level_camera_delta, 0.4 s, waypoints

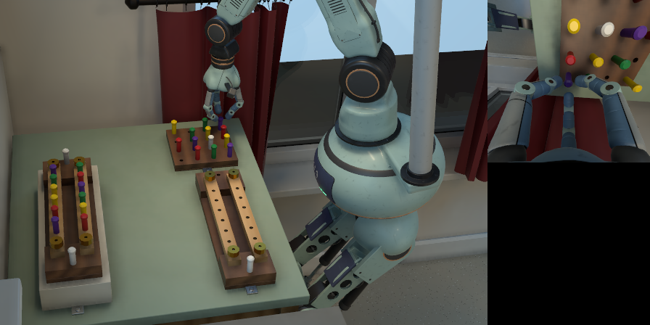R -3 1083 1708, 1 100 0, -98 0 22, 24, tips 0 -20 147, 18 10 147, -17 10 146. Base. Camera 1155, 3 59 81, 100 -5 0

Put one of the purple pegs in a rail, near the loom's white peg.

R501520500500501500487t500507500i493496500m505497501 B500500500
